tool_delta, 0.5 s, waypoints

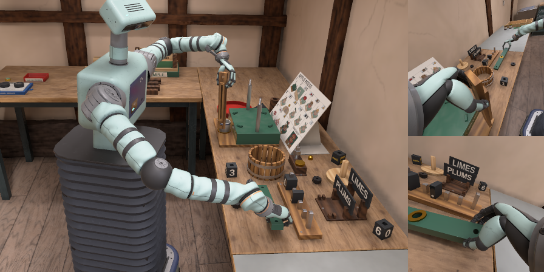R 270 844 1009, 9 90 42, 99 -3 -14, 35, tips 11 11 104, 19 57 105, 2 60 106. L 105 598 1635, -28 87 -40, -86 -5 50, 28, tips 14 -16 104, 17 -55 105, 4 -59 105. Base. Camera 1689, 1 47 88, 100 -3 0

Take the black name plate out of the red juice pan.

R482500524501510501486t506535490i498481494m500487495 L500500500500500500486t500480495i500509498m500511496 B501500500
